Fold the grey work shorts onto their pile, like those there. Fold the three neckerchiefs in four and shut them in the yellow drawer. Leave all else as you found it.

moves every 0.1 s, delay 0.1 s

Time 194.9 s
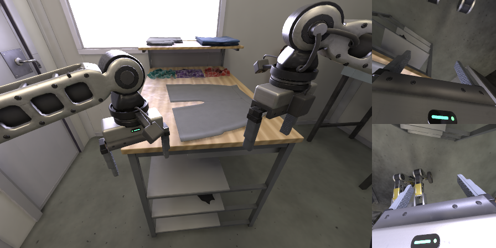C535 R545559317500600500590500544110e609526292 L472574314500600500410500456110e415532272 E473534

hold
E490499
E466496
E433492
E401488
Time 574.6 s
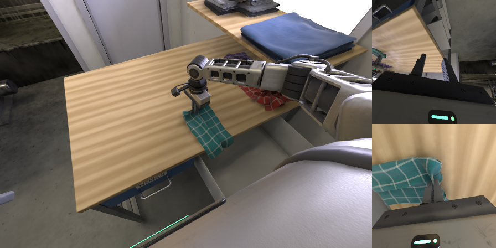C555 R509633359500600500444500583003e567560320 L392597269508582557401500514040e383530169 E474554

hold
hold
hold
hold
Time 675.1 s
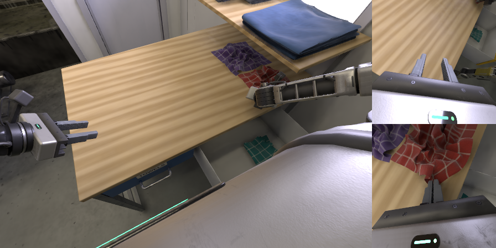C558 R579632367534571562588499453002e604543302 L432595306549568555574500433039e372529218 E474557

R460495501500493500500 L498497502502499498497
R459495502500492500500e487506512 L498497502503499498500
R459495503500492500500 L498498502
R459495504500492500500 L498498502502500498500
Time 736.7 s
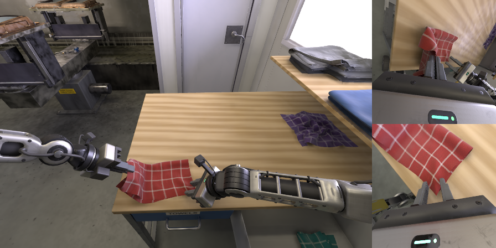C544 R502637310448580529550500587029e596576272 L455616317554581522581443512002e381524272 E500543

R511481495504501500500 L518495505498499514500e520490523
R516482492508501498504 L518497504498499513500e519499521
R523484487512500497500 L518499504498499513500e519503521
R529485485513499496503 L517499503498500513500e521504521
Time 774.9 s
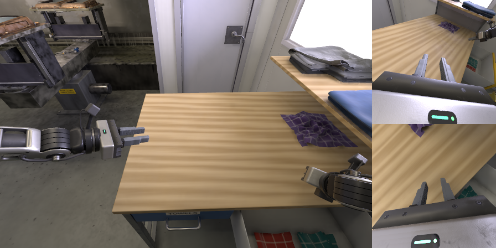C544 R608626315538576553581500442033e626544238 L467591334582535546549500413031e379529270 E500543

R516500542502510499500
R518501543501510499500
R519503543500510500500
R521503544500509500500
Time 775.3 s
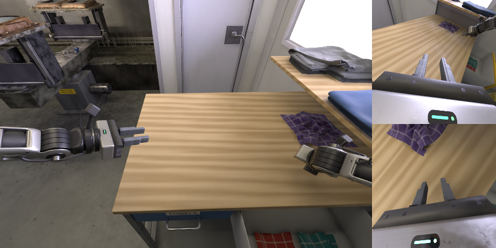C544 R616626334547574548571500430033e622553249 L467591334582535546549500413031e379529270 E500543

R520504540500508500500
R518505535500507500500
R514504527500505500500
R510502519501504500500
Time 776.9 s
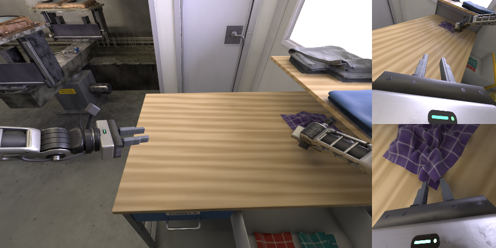C544 R634637363550573546568500426030e605565272 L467591334582535546548500413031e379529270 E500543

R503507503
R501502501
R501502499500500500497
hold
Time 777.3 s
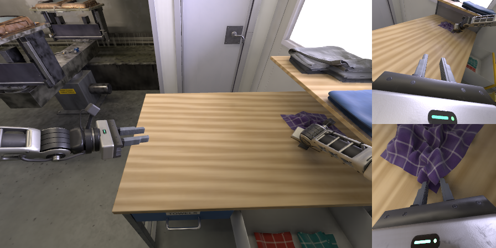C543 R636639365549573547569500427028e602567275 L467590334582535546549500413031e379529270 E500543

hold
hold
R500502499499500500497
hold
R501501499
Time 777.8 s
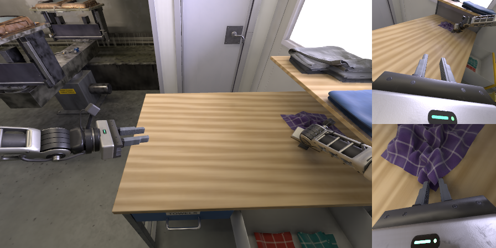C543 R636639365549573547569501428024e602567274 L467591334582535546549500413031e379529270 E500543

hold
R501501499500501500496
hold
hold
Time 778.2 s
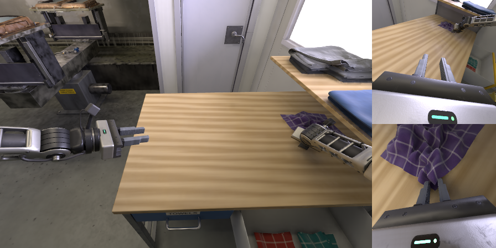C543 R636639365550573547568501427021e602567274 L467591334582535546548500413031e379529270 E500543

hold
R500501499499500500496
hold
R500501500
hold
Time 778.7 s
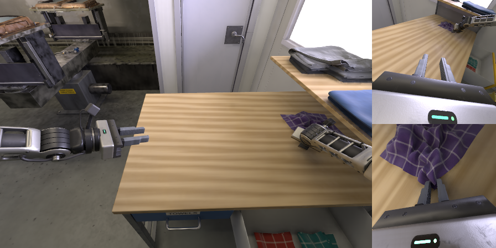C543 R636639365550573547568500427017e602567275 L467591334582535546548500413031e379529270 E500543

R500501500500500500495
hold
hold
hold
R500501500500500500497
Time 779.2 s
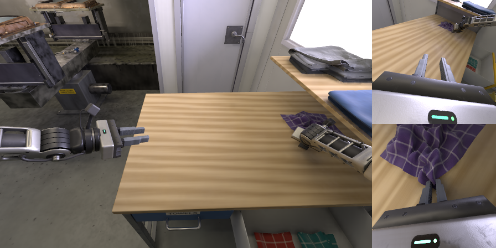C543 R636639365550573547568500427012e602567274 L467591334582535546548500413031e379529270 E500543

hold
hold
hold
R500501500500500500497
hold
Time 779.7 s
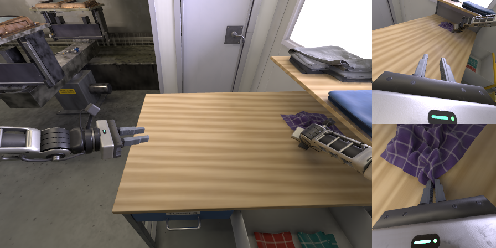C543 R636639365550573547568500427008e602567274 L467591334582535546548500413031e379529270 E500543

R500501500500500500505
hold
R500501500500500500495
hold
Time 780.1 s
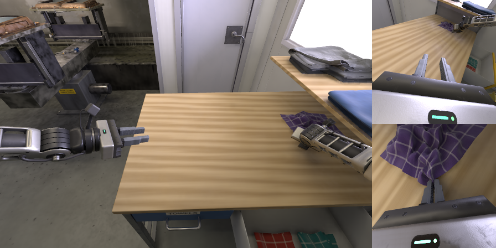C543 R636639365550573547568500427005e602567274 L467591334582535546548500413031e379529270 E500543

hold
hold
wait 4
R495500499
R488498497499499500500
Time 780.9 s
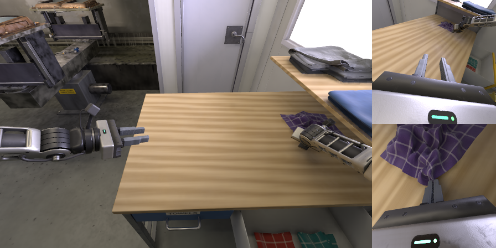C543 R636639364550573547568500427002e602567274 L467591334582535546548500413031e379529270 E500543

R480495496
R474492495500499500500
R467491495501498500500
R463491496501496500500e506497495
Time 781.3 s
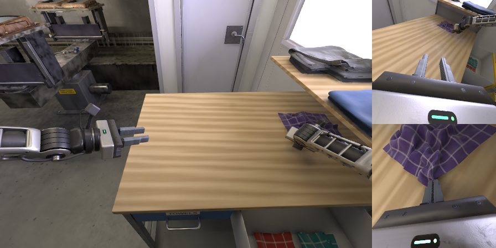C544 R626636362549573547569500428002e605566272 L467591334582535546548500413031e379529270 E500543

R460492498500495500500e503497498
R459492499500494500500e500500501
R457494499501493499500e498502501
R458494498501493499500
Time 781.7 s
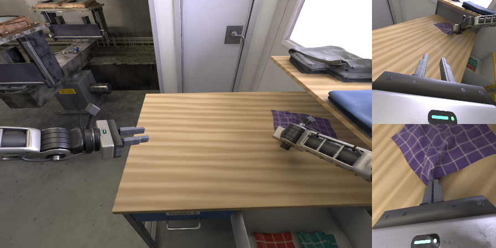C544 R609633362546572552575500434002e606566270 L467591334582535546548500413031e379529270 E500543

R459493499501494500500
R460492500501494500500
R461491500501493499500
R463490500501493499500
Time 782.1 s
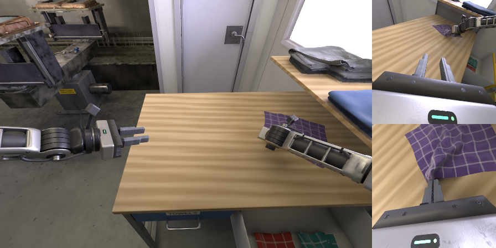C544 R591630361541571557581500441002e604567271 L467591334582535546548500413031e379529270 E500543

R465486500501494499500e495499507
R466483500502494499500e496497507
R466480500502493499500
R468477500503493499500
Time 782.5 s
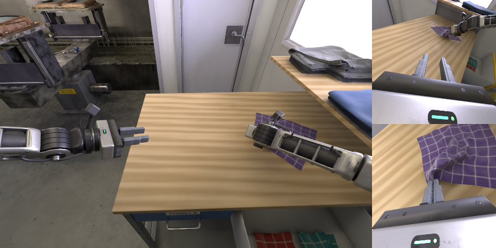C544 R576624361537569562586500449002e602567274 L467591334582535546548500413031e379529270 E500543

R468473500503494499500
R469471500502494499500
R469469501502493499500
R471468501502493499500
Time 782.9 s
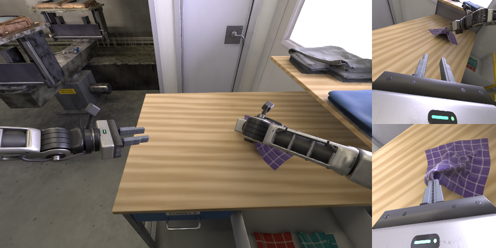C544 R563612361531566568591501458002e600567276 L467591334582535546548500413031e379529270 E500543

R471467500503494499500e494491512
R472467500503494499500e493489513
R474467500502494499500
R475467500502494499500
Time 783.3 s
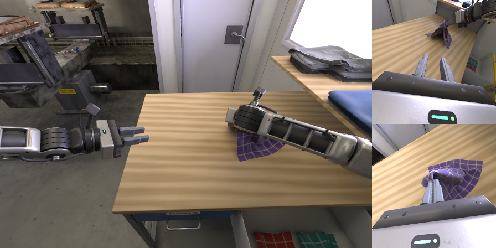C544 R551598362526563573594501466002e597563281 L467591334582535546548500413031e379529270 E500543

R475467500502494499500
R476468500502495499500
R478467500502496499500
R479466499502496500500
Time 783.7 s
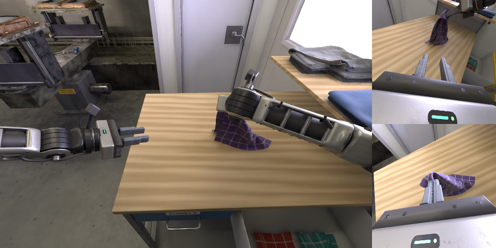C544 R540584362521561577597500474002e593560286 L467591334582535546549500413031e379529270 E500543

R479465499502496500500e489485513
R479464499502496500500e487483514
R480464500502496499500e487484513
R481464500502496499500e486484512
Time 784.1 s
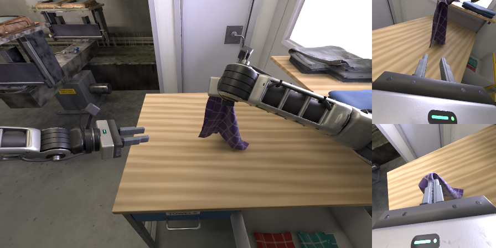C544 R531568361516558580598500480002e589554292 L467590334582535546548500413031e379529270 E500543

R482463500502497500500e487483511
R482463499502496500500
R482463499502496500500
R482463499502496500500
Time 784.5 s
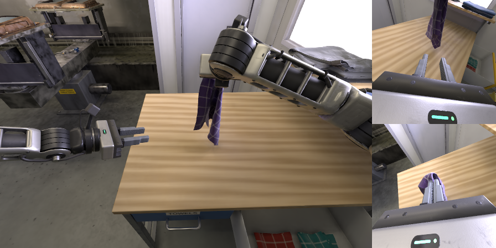C544 R523553361512556582599500485002e583547297 L467591334582535546548500413031e379529270 E500543

R483463500502497500500
R484463500502498499500
R485466499
R487471499501499500500e488479505
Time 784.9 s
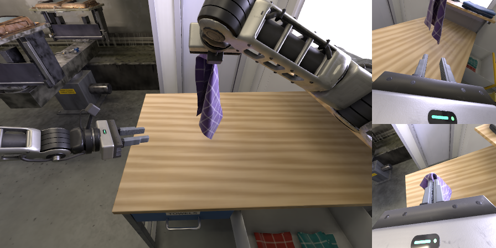C544 R516537361509554584599500489002e576539300 L467591334582535546549500413031e379529270 E500543

R491478500e492484503
R495485500501499500500
R497493500
R499497500
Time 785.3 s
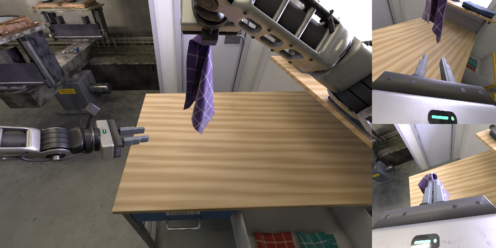C544 R513528361509553584600500490002e571532302 L467590334582535546548500413031e379529270 E500543

hold
hold
hold
hold
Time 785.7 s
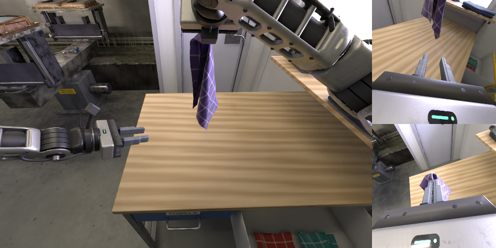C544 R513528361509553584600500490002e571532302 L467590334582535546548500413031e379529270 E500543

hold
hold
hold
hold
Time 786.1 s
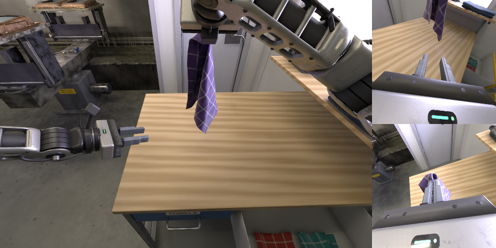C544 R513528361509553584600500490002e571532302 L467590334582535546548500413031e379529270 E500543

hold
hold
hold
hold
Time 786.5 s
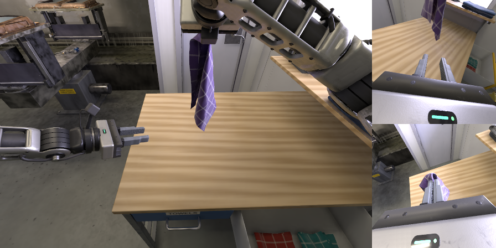C544 R513528361509553584600500490002e571532302 L467590334582535546548500413031e379529270 E500543

hold
hold
hold
hold
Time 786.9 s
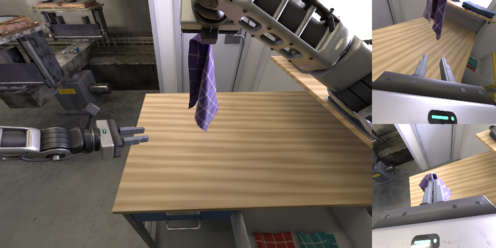C544 R513528361509553584600500490002e571532302 L467590334582535546548500413031e379529270 E500543

hold
hold
hold
hold
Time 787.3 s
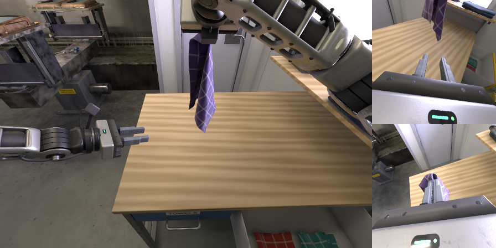C544 R513528361509553584600500490002e571532302 L467590334582535546548500413031e379529270 E500543

hold
hold
hold
hold
